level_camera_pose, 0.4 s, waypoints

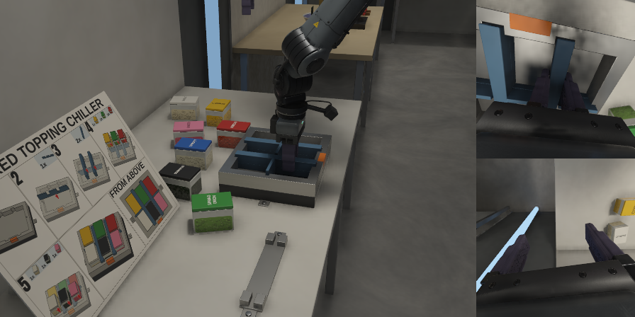R 27 298 1653, 0 100 0, -14 0 -99, 94. L 110 536 989, 0 100 0, -30 0 -95, 23. Base. Camera 594, -1 47 88, 100 2 0
R507575663500600500486500401094 L527634497500600500470500405023 B500500500

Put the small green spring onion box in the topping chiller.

R507574663 L528633497500600500471500404034
